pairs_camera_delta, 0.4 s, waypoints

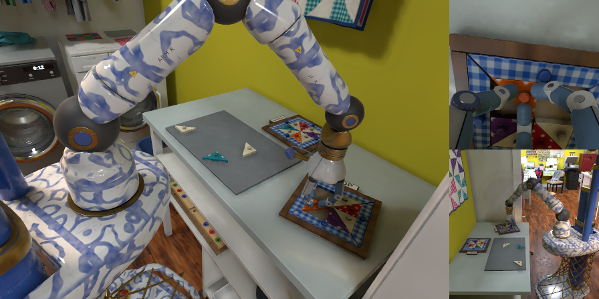R 235 131 687, -4 82 58, 85 -28 45, 18, tips 0 -17 146, 16 8 146, -15 9 146. Base. Camera 520, 4 -82 -57

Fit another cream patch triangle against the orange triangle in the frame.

position x=-2 y=-22 z=-9 grip=+2 thumb thumb_x=+0 thumb_y=-1 thumb_z=+0 index index_x=+0 index_y=+0 index_z=+0 middle middle_x=-1 middle_y=+1 middle_z=+0 | base forward=+0 left=+0 turn_left=+0.0
